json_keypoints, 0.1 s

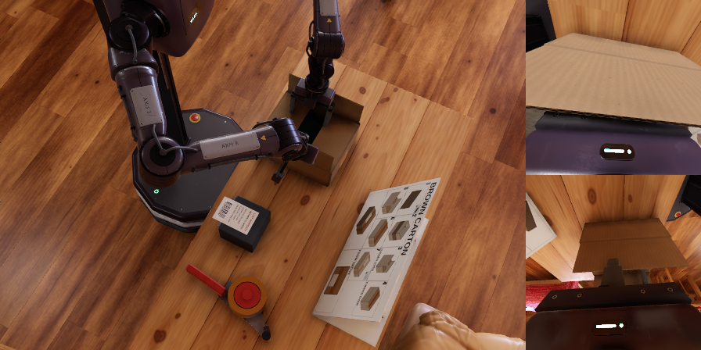R 493 -160 209, 4 43 -90, -100 8 0, 0. L 461 12 115, -1 -20 -98, 100 -3 -1, 100. Base. Camera 665 -877 1624, -16 39 -91, 93 38 0
{"right": {"points": [489.0, -212.1, 317.5, 503.2, -161.0, 209.4, 483.3, -159.4, 209.4]}, "left": {"points": [463.1, 36.7, 232.2, 521.3, 10.2, 114.3, 401.5, 14.3, 115.2]}, "base": [0.0, 0.0, 0.000]}

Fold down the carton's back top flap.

{"right": {"points": [483.8, -215.4, 302.1, 499.2, -161.7, 195.4, 479.3, -159.7, 195.5]}, "left": {"points": [462.6, 36.9, 230.2, 521.0, 10.3, 112.4, 401.4, 14.6, 112.9]}, "base": [-0.1, 0.1, 0.000]}
